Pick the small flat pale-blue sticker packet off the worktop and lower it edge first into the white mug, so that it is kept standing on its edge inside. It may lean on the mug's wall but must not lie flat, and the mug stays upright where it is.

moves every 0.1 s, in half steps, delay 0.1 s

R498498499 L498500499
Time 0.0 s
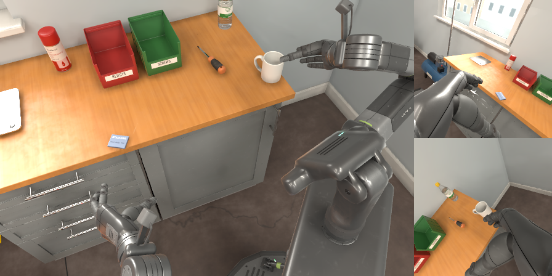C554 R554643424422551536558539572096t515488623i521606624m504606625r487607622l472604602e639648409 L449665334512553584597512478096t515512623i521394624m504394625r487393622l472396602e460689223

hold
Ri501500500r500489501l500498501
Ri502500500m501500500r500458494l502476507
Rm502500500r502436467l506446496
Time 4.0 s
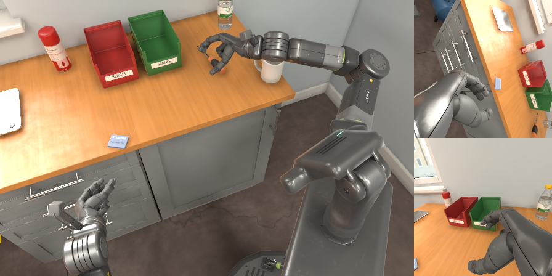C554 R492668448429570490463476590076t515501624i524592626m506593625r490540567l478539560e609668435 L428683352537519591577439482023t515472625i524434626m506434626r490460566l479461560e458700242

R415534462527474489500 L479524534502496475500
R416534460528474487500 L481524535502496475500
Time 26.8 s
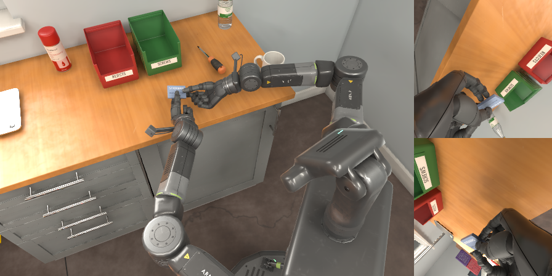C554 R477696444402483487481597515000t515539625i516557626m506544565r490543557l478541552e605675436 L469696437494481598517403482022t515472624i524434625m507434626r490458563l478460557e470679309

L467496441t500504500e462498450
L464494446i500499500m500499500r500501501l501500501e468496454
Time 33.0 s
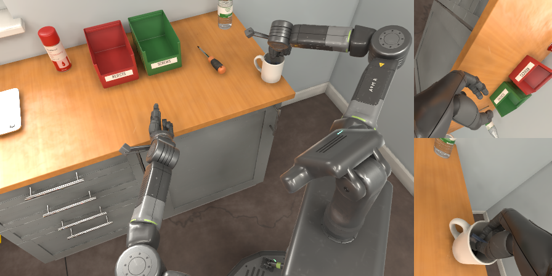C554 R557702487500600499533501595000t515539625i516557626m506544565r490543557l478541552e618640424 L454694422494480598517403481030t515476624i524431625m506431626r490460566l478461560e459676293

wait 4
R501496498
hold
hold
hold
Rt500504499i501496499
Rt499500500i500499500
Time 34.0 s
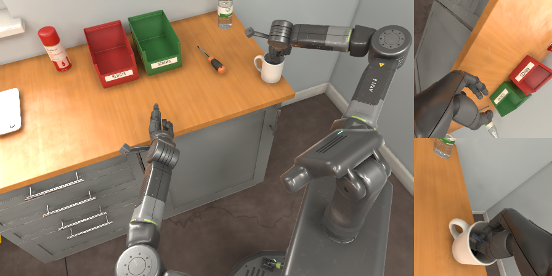C554 R557702487500600499533501595000t515539625i516557626m506544565r490543557l478541552e618640424 L454694422494480598517403481030t515476624i524431625m506431626r490460566l478461560e459676293

Rt500499500i500501500
Rt500498500i499502500
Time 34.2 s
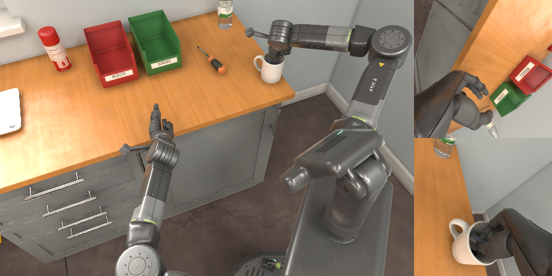C554 R557702487500600499533501595000t514538625i516558626m506544565r490543557l478541552e618640424 L454694422494480598517403481030t515476624i524431625m506431626r490460566l478461560e459676293

Rt501498500i500502500
Rt501497500i500503500
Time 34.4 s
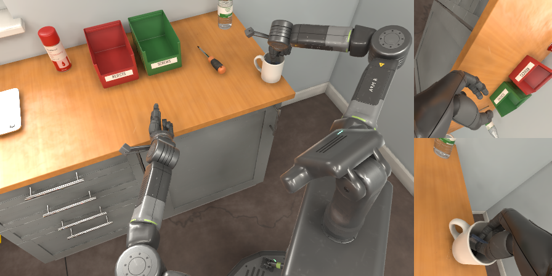C554 R557702487500600499533501595000t515536625i516559626m506544565r490543557l478541552e618640424 L454694422494480598517403481030t515476624i524431625m506431626r490460566l478461560e459676293

Rt501496500m500500501r500500501l500500501
Rt500497500i500501500m500498503r500500502
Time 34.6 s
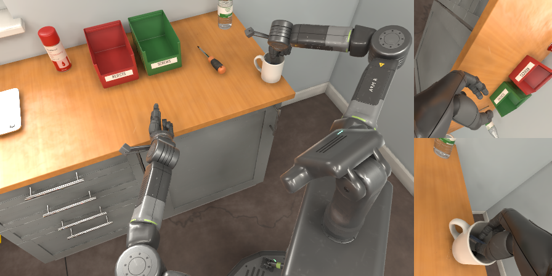C554 R557702487500600499533501595002t515535625i516560626m506544565r490543557l478541552e618640424 L454694422494480598517403481030t515476624i524431625m506431626r490460566l478461560e459676293

Rm500498504l500499502
Rm500499503r500500502
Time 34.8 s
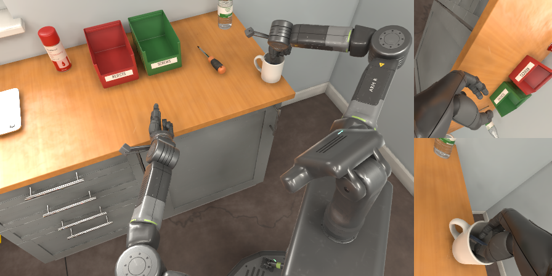C554 R557702487500600499533501595004t515533625i516560626m506543567r490543558l478541553e618640424 L454694421494480598517403481030t515476624i524431625m506431626r490460566l478461560e459676293

R501490498m500500502r500500502
R501480496i499501499l500500502
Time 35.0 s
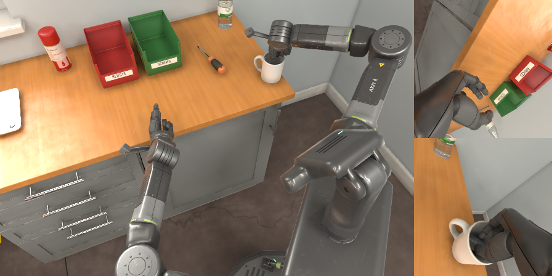C554 R557702487500600499533501595004t515533625i516560626m506542569r490542560l478541554e618640424 L454694421494480598517403481030t515476624i524431625m506431626r490460566l478461560e459676293

R501466496m500501502r500500502e505498496
R501452496i499500500m500501503r500500502e503496495
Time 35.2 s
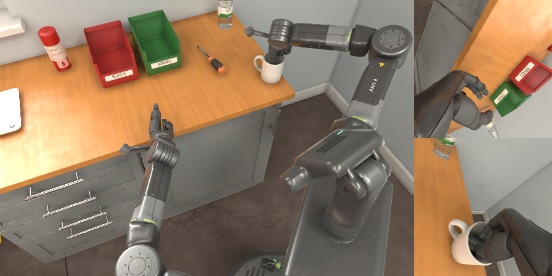C554 R557699487500600500533500595004t515533625i516561625m506543570r490542561l478541555e618640424 L454694422494480598517403481030t515476624i524431625m506431626r490460566l478461560e459676293

R500438493503500499500t500496499i500505500m500501503r500500502l500500502e506490492
R502428487504500501500t500490499i500510500r500500502
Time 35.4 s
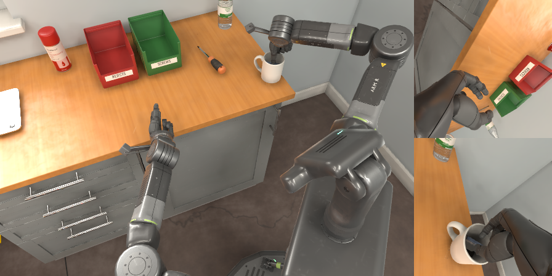C554 R557695487500600500533500594005t515533625i515561625m507543571r490542562l478541556e618639423 L454694422494480598517403481030t515476624i524431625m506431626r490460566l478461560e459676293

R504424473512500501500t500489500i500511500m500500502
R508428457519500503500t500492500m500500502l501500501
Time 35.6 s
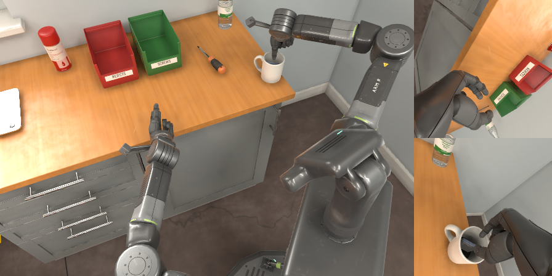C554 R558688486500600502533498594013t515527624i516567625m507544572r490542563l478541557e620636421 L454694422494480598517403481030t515476624i524431625m506431626r490460566l478461560e459676293

R509436443527500504500r500499501
R512444436530500506500
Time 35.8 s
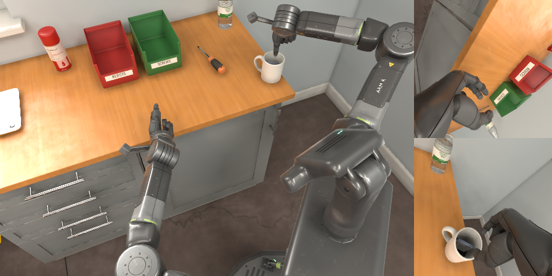C554 R558681482498600510533491594021t515522624i515572625m507543574r490542564l478541558e623632416 L454694422494480598517403481030t515476624i524431625m506431626r490460566l478461560e459676293

R511454437533500505500r500499501l500499501
R510464442532500507500r500499501
